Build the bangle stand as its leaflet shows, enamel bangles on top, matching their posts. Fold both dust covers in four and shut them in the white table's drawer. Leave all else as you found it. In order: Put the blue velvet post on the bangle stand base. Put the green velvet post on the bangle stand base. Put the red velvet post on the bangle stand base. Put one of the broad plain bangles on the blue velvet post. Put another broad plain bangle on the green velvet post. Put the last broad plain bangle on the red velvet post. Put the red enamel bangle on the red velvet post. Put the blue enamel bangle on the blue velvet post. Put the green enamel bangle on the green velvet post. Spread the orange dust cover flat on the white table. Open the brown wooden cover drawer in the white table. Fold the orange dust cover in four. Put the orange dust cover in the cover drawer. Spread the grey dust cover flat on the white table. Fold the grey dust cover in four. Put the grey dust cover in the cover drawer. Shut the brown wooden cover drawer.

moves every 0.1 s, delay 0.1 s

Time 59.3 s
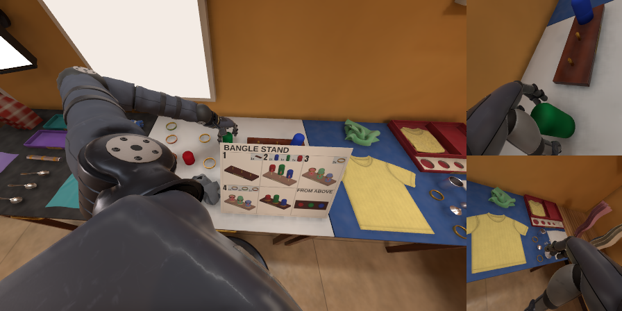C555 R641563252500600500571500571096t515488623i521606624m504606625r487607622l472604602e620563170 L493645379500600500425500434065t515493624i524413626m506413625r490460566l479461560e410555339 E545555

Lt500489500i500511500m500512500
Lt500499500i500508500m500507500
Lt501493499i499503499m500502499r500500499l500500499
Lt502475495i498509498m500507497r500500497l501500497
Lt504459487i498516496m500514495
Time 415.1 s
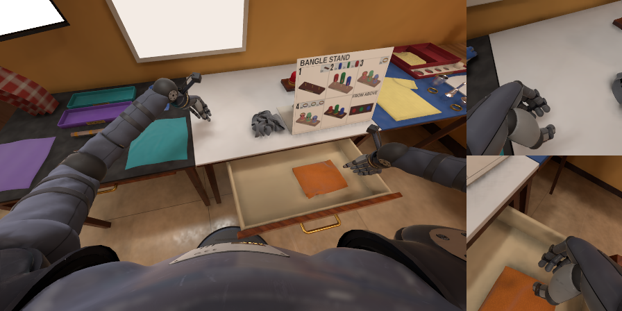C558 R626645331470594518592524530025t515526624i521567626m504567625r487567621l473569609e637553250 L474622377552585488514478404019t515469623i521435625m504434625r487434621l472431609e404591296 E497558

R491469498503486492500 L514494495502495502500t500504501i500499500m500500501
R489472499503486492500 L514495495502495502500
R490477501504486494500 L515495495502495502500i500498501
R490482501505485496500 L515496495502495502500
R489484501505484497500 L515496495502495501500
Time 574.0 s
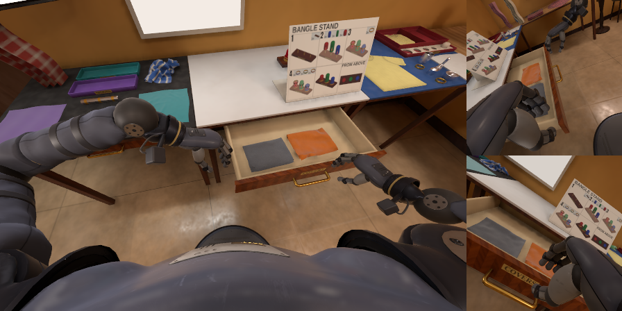C558 R589623308483593531480466592033t515523625i521570626m504571626r488571622l472573609e634531223 L488598303519596480409510460029t515475624i521431625m504431625r487431622l472429609e381571285 E497558

R495518489503504494500
R496516490506503497500
R497514492508501500500
R498513494509500501500
R498513493509500501500
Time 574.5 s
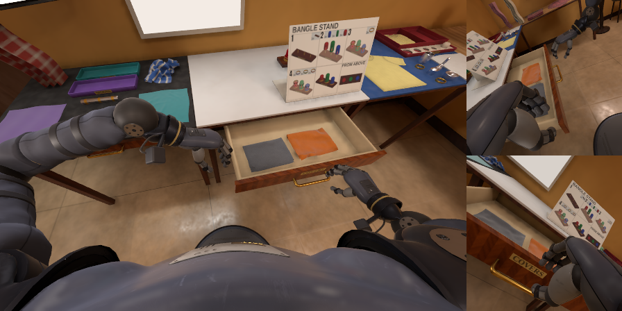C558 R587631304489589543482455588033t515523625i521570626m504571626r488571622l472573609e636537231 L488598303519596480409510460029t515475624i521431625m504431625r487431622l472429609e381571286 E497558

R498513493509501501500
R498513494510501501500
R497513495510500502500
R497514495509500501500
R497513497509500501500
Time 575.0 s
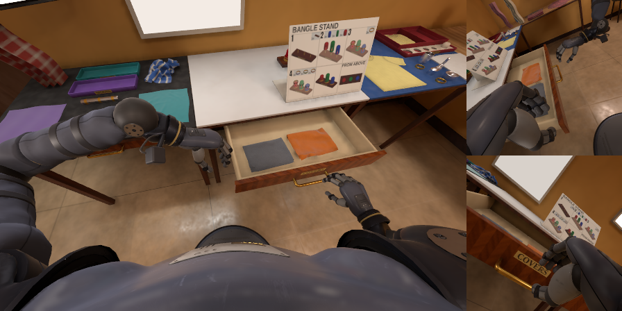C558 R586638301487579559484439578033t515523625i521570626m504571626r488571622l472573609e638549241 L488598303519596480409510460029t515475624i521431625m504431625r487431622l472429609e381571286 E497558

R497512498509500501500
R498512498509501502500
R498511499509501502500
R497509500509500502500
R497509501509500502500
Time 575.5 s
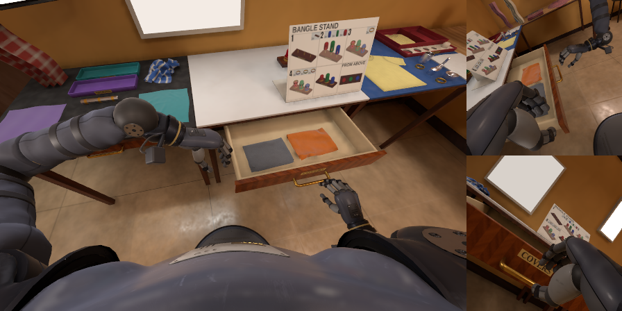C558 R584644301485567573487426566033t515523625i521570626m504571626r488571622l472573609e636563251 L488598303519596480409510460029t515475624i521431625m504431625r487431622l472429609e381571285 E497558

R497510502510500501500
R496509502510500501500
R497509502508500502500e492522506
R498508502507500502500
R498506501505500501500
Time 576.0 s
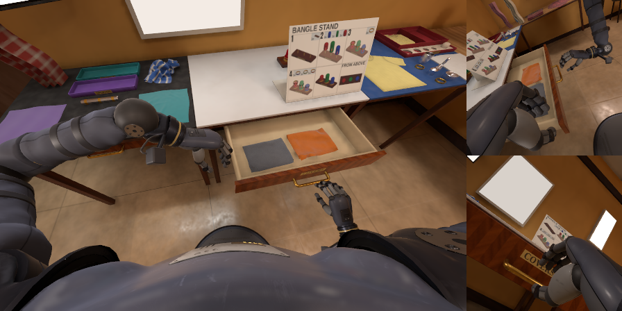C558 R583649302482553583489415552033t515523625i521570626m504571626r488571622l472573609e632576257 L488598303519596480409510460029t515475624i521431625m504431625r487431622l472429609e381571285 E497558

R498504502504500500500
hold
hold
hold
R499502501502500501500
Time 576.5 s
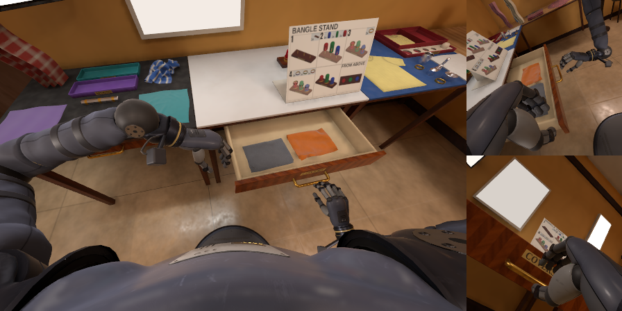C558 R582650303482550585489413549033t515523625i521570626m504571626r488571622l472573609e631579257 L488598303519596480409510460029t515475624i521431625m504431625r487431622l472429609e381571285 E497558

R499504504504500501500
R499505506505501501500
R499506507506501502500
R498507507507500502500e492517500
R498506508507500502500e493516498
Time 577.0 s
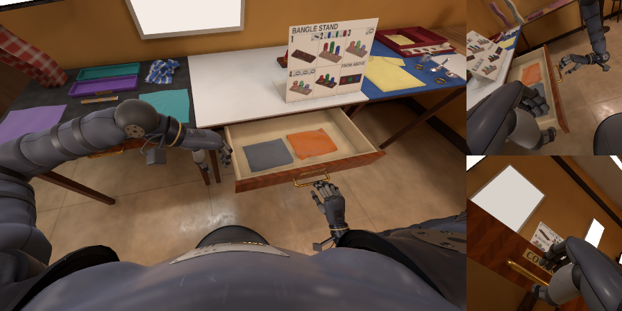C558 R582653306481540590492408539033t515523625i521570626m504571626r488571622l472573609e628586259 L488598303519596480409510460029t515475624i521431625m504431625r487431622l472429609e381571285 E497558

R498506508506500501500e492515500
R497505510506500501500e492514501
R498505510505500501500e493512500
R498504509504500501500e494510500
R498502507503500501500e495508499
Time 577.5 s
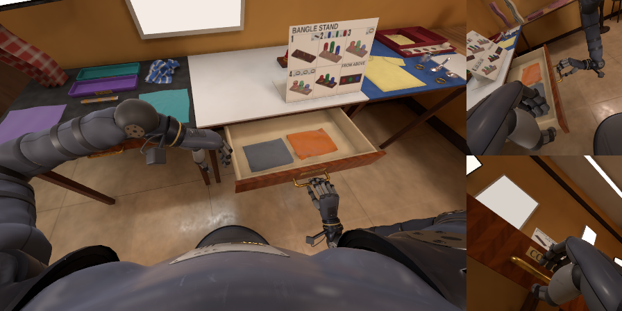C558 R580655311480530593495404529033t515523625i521570626m504571626r488571622l472573609e624593259 L488598303519596480409510460029t515475624i521431625m504431625r487431622l472429609e381571285 E497558

R499502504502500500500e497505497
R500501502
R500500501
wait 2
Rt500507500i500494500m500494500r500494500l500495500
hold
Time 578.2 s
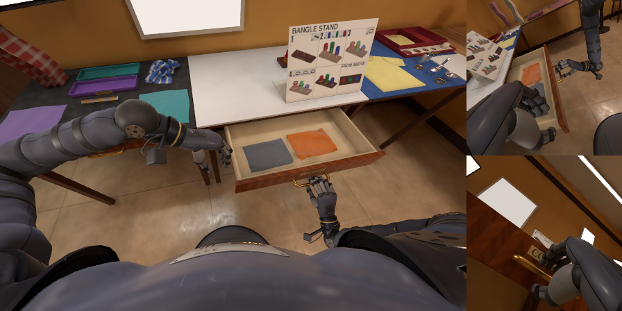C558 R580656313480528594495404527033t515523625i521570626m504571626r488571622l472573609e623595258 L488598303519596480409510460029t515475624i521431625m504431625r487431622l472429609e381571285 E497558

Rt500507500i500494500m500494500r500494500l500495500
Rt500505500i500494500m500494500r500494500l501495500
Rt500505500i500494500m500494500r500494500l501495500
Rt500505500i500494500m500494500r500494500l500495500
Rt500505500i500493500m500494500r500494500l500495500
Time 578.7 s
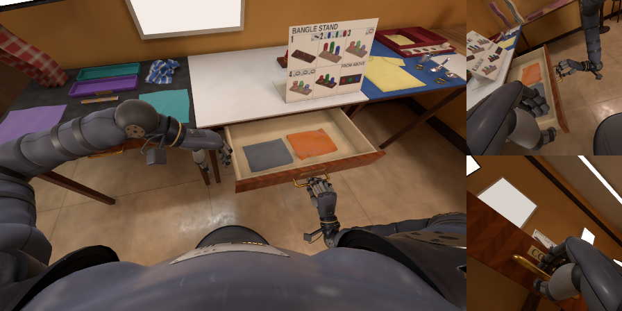C558 R580656313480528594495404527012t515533625i521560626m504561626r488561622l473564609e623595258 L488598303519596480409510460029t515475624i521431625m504431625r487431622l472429609e381571285 E497558

Rt500505500i500493500m500494500r500494500l500495500
Rt500506499i500493499m500494499r500494499l500495500
Rt500503499i500497499m500499499r500498499l500493500
Rt501518493i499490496m501496497r501496498l500492500
Rt504533484i499483492m501492496r501494498
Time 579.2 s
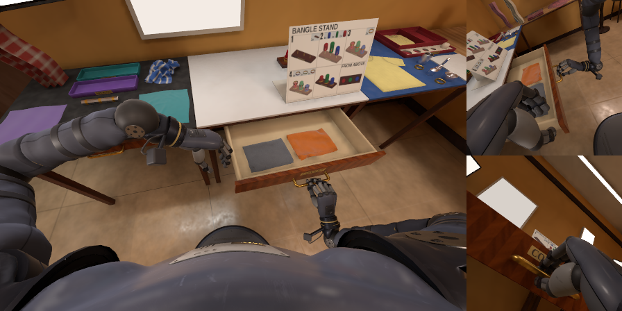C558 R580655313480528594494404527004t515536625i521554626m504555626r487556622l472556609e623595258 L488598303519596480409510460029t515475624i521431625m504431625r487431622l472429609e381571285 E497558

Rt506541476i498477488m501489494r501493497l501496499
Rr501493497
R499500498500500501500t505540477m500491495r501493497l501496499
Rt505539477
hold
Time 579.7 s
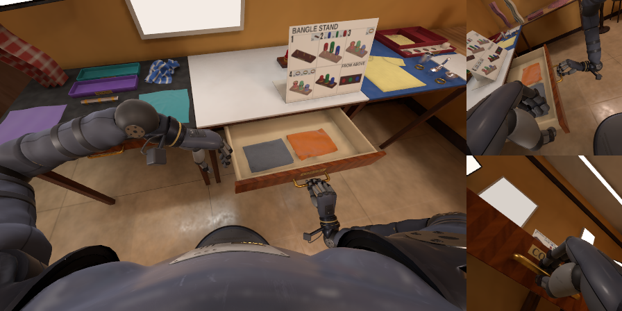C558 R580656313481528594494404527000t516539624i522552625m504552624r488555622l472554610e623595258 L488598303519596480409510460029t515475624i521431625m504431625r487431622l472429609e381571285 E497558

Rl502495498
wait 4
R500499500m501491495l501497499
R499499504
R498499509
R497499514
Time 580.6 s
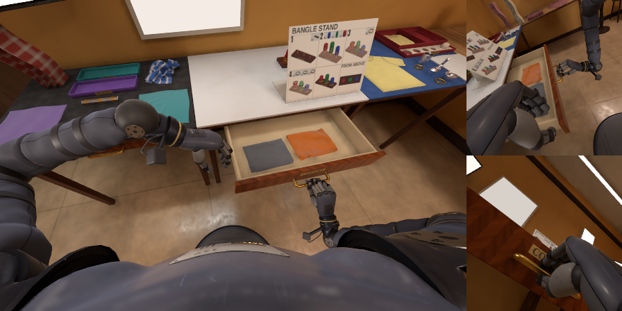C558 R580656315482528594493404527000t516539624i522551624m503550623r488554622l472554609e622595259 L488598303519596480409510460029t515475624i521431625m504431625r487431622l472429609e381571286 E497558

R496499517
R497497517t506537478m501496498
R497496516501500501500
R497496516
R497496517
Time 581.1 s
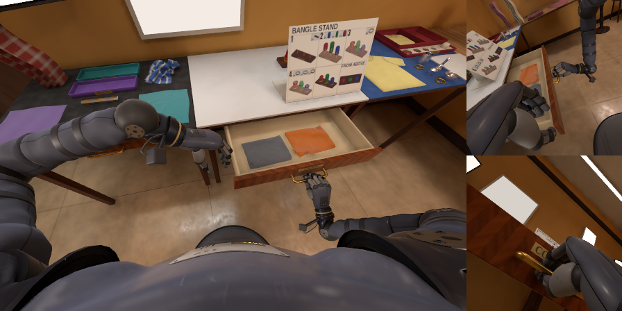C558 R578656324480528594494404527000t514543622i522548624m505547622r489549619l472553610e621596261 L488598303519596480409510460029t515475624i521431625m504431625r487431622l472429609e380571285 E497558

R497496517
R497496517
R497496516
R497496516
R497496517
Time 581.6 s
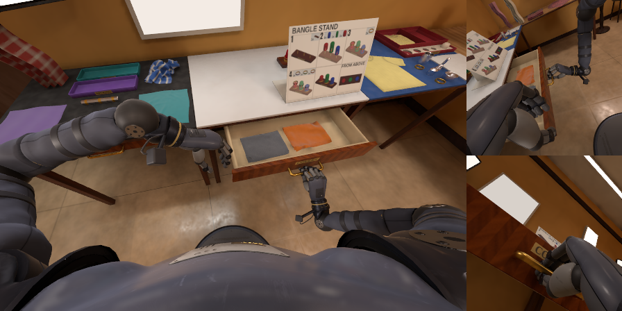C558 R576656331480527594494404527000t514543622i522548624m505547622r489549619l472553610e619597264 L488598303519596480409510460029t515475624i521431625m504431625r487431622l472429609e380571285 E497558

R497496517
R497496517
R497496517
R497496517
R497496517
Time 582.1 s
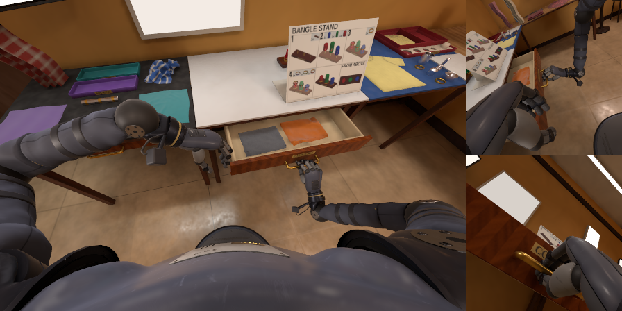C558 R574656339480527594494404527000t514543622i522548624m505547622r489549619l472553610e617599267 L488598303519596480409510460029t515475624i521431625m504431625r487431622l472429609e380571285 E497558

R497496517
R497496517
R497496516
R498496516
R498496515
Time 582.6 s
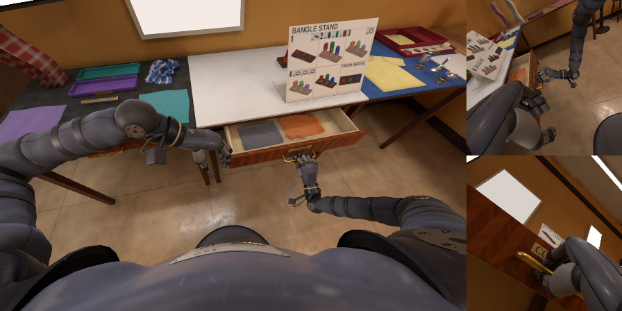C558 R572656348480527594494404527000t514543622i522548624m505547622r489549619l472553610e614600270 L488598303519596480409510460029t515475624i521431625m504431625r487431622l472429609e380571285 E497558

R498496512
R499496509
R500496506
hold
hold
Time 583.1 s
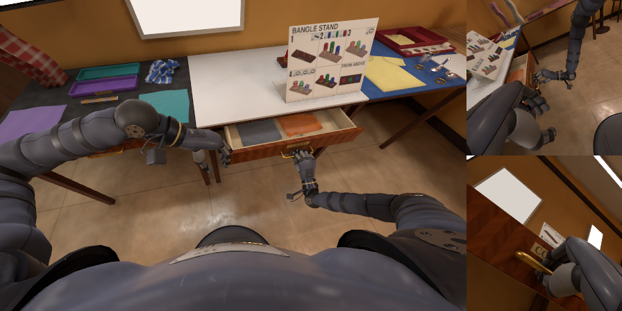C558 R572656351480527594494404527000t514543622i522548624m505547622r489549619l472553610e613601271 L488598303519596480409510460029t515475624i521431625m504431625r487431622l472429609e380571285 E497558

hold
R500496503
R500496506
R499496511
R498496514
R498496516
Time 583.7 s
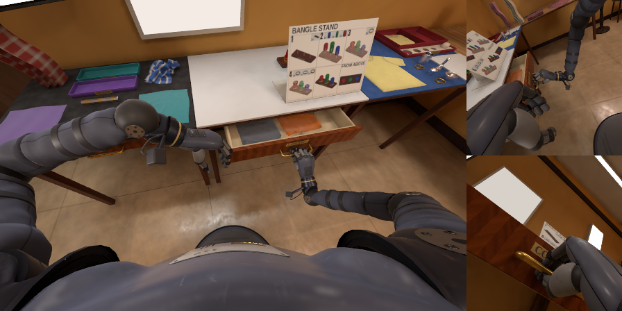C558 R571656356480527594494404527000t514543622i522548624m505547622r489549619l472553610e612601273 L488598303519596480409510460029t515475624i521431625m504431625r487431622l472429609e380571285 E497558

R498496517
R498496517
R498496517
R498496516
R498496516
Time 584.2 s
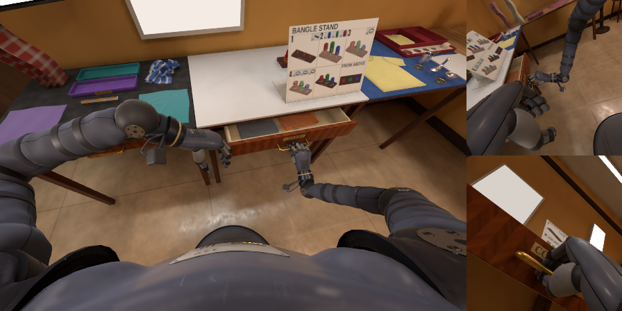C558 R569656363480527594494404527000t514543622i522549624m505547622r489549619l472553610e608603276 L488598303519596480409510460029t515475624i521431625m504431625r487431622l472429609e381571285 E497558

R498496517
R498496517
R498496517
R498496517
R498496517
